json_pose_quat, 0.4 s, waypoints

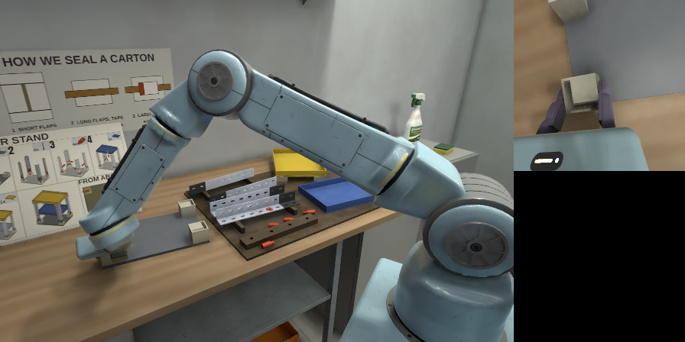R 706 144 30, 56 -36 -74, -53 -84 0, 43. Base. Camera 90 480 480, 52 -77 -38, -83 -56 -1
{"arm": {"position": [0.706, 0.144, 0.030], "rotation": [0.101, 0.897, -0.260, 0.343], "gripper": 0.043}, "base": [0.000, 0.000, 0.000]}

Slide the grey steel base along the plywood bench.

{"arm": {"position": [0.698, 0.147, 0.031], "rotation": [0.100, 0.898, -0.257, 0.344], "gripper": 0.033}}
